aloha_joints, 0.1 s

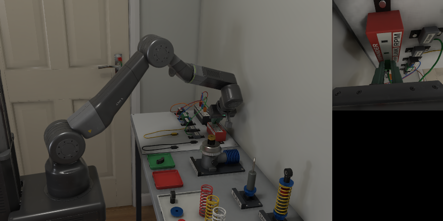R joints -8 56 51 43 67 -91, 724 193 894, 7 65 -75, -99 11 0, 13. Torso joints 401. Base. Camera 67 -1015 1503, 30 87 -39, 95 -32 2
[-0.146, 0.984, 0.889, 0.759, 1.177, -1.583, 0.12, 0.401, 0.000, 0.000, 0.000]

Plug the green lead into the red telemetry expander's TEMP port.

[-0.145, 0.984, 0.889, 0.760, 1.178, -1.584, 0.25, 0.401, 0.000, 0.000, 0.000]
